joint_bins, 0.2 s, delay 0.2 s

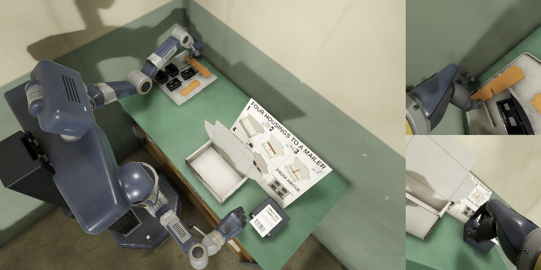R joints 44 3 44 107 79 -92 -71, 320 -461 913, 68 0 -73, 73 0 68, 13, tips 15 27 124, 15 66 126, 6 44 74, -10 40 66, -21 39 59. L joints 8 70 4 30 -6 -61 -13, 756 319 910, 0 18 -98, -100 0 0, 34, tips 15 -13 124, 15 -80 126, 6 -44 75, -10 -40 66, -21 -39 59. Torso joints 551. Base. Camera 93 -473 1906, 32 33 -89, 75 -66 2

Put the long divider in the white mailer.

128 128 128 128 128 128 128 34 128 128 128 128 128 128 128 128 128 128 128 128 128 128 128 129 124 128 121 128 139 128 87 128 128 128 128 128 128 128 128 128 128 128 128 128 128 128 128 128 128 128
